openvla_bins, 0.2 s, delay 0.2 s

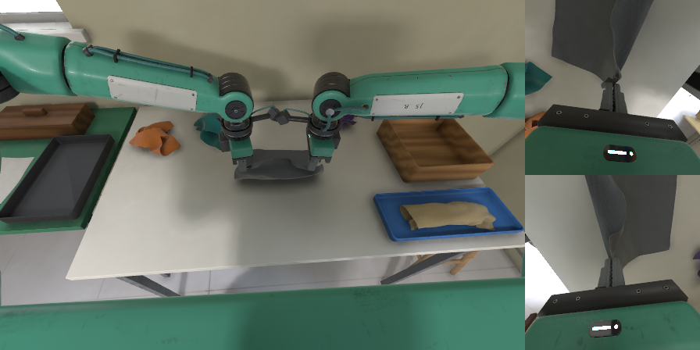R 133 -28 595, -1 60 80, 4 -80 60, 2. L -55 -26 592, 0 60 80, 21 78 -59, 2. Head -3 53. Camera 572, 0 -60 -80

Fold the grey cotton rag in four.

129 122 137 128 133 135 9 129 122 137 128 124 122 8 128 128
